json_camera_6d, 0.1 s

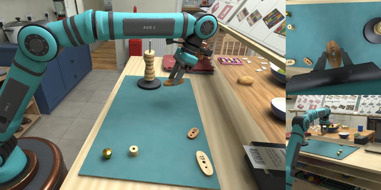R 127 -64 705, -38 82 42, -15 -51 85, 43. Camera 461, 0 -86 -52
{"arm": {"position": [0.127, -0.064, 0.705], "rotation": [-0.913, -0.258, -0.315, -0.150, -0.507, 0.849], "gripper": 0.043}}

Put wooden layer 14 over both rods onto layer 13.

{"arm": {"position": [0.108, -0.118, 0.718], "rotation": [-0.922, -0.387, -0.036, 0.180, -0.509, 0.842], "gripper": 0.033}}
